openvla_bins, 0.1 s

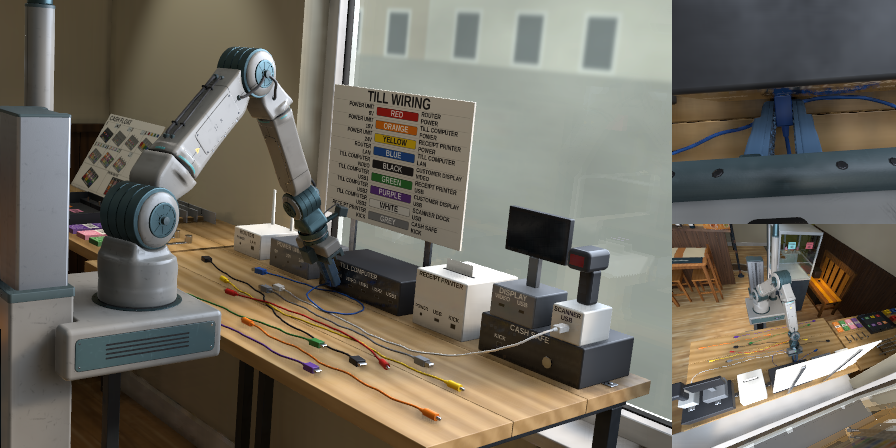R -9 131 2201, 31 82 48, 63 20 -75, 15. Base. Camera 1410, 7 -98 -19

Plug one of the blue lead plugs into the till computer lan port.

128 128 128 128 128 128 65 128 128 128
